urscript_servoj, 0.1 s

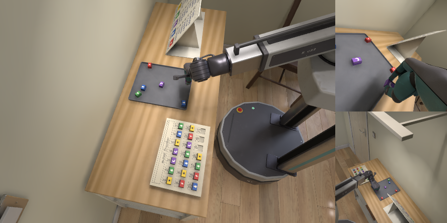R joints -28 76 85 -37 -83 103, 588 165 72, 0 0 -100, 38 -92 0, 0, tips 15 34 121, 15 64 122, 7 32 74, -8 28 67, -17 30 59. Torso joints 705. Base. Camera 496 779 855, 14 -47 -87, -95 -31 1
servoj([-0.4961, 1.3345, 0.085, -0.6483, -1.4475, 1.7910])
rq_move(255)
set_thumb([0.015, 0.034, 0.121])
set_index([0.015, 0.064, 0.122])
set_middle([0.007, 0.032, 0.074])
set_ring([-0.008, 0.028, 0.067])
set_little([-0.017, 0.030, 0.059])
set_torso([0.705])
set_base([0.000, 0.000, 0.0000])

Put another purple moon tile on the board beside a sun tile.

servoj([-0.5773, 1.3314, 0.071, -0.6601, -1.3951, 1.7273])
set_thumb([0.017, 0.048, 0.117])
set_index([0.018, 0.050, 0.119])
set_middle([0.007, 0.032, 0.071])
set_ring([-0.008, 0.028, 0.065])
set_little([-0.016, 0.031, 0.058])
